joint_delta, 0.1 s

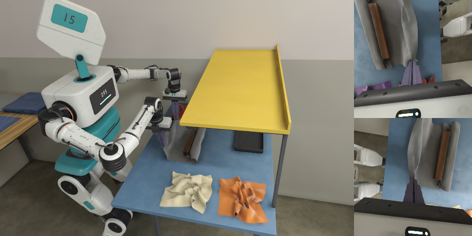R joints 76 18 -77 105 80 -89 -5, 391 29 85, 0 21 -98, 100 0 0, 1. L joints 51 60 -45 118 82 -104 -40, 390 277 83, -1 -8 -100, -100 0 1, 1. Torso joints 306. Base. Camera 793 -906 841, -27 81 -52, 96 27 -9

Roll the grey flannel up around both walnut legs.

R502516524479516513461499 L525481506453519496476499 B500500500
